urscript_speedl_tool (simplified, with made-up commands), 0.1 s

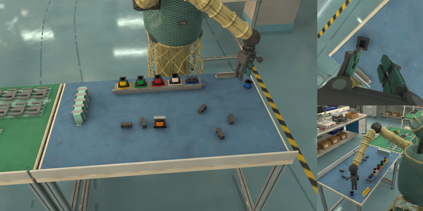R 439 937 1194, -1 100 0, -80 0 -60, 54. Base. Camera 1027, -3 70 71, 100 4 0

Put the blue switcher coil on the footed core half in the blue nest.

speedl(in_tool([0.078, -0.090, 0.061, -0.01, 0.02, -0.08]), a=5)
rq_move(131)
set_base([0.000, 0.000, 0.00])
